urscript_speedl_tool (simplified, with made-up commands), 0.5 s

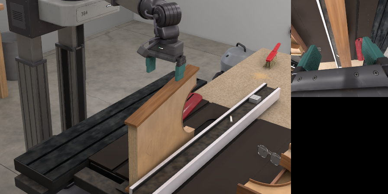R 74 586 1314, 0 100 0, -82 0 57, 94. Camera 955, 1 46 89, 100 -2 0

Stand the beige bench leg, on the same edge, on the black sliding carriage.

speedl(in_tool([0.000, 0.000, 0.097, 0.00, 0.00, 0.00]), a=5)
rq_move(0)
